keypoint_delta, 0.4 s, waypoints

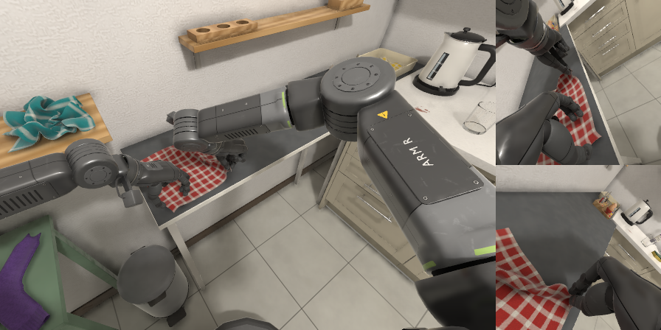R -51 478 450, 2 100 1, 68 -2 74, 0, tips 15 38 125, 23 48 125, 8 49 126, -10 43 56, -22 42 51. L -195 488 339, 0 100 0, -71 0 -70, 48, tips 15 -15 124, 23 -78 126, 6 -78 125, -10 -40 66, -21 -39 60. Base. Head -11 46. Camera 519, 0 73 68, 100 0 0

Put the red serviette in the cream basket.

R500500500t502525490i497489495m496488494r500500500l501500501 L502516500495499496502500501t500500500i500500500m500499500r500500500l500500500 B500500500 E500501
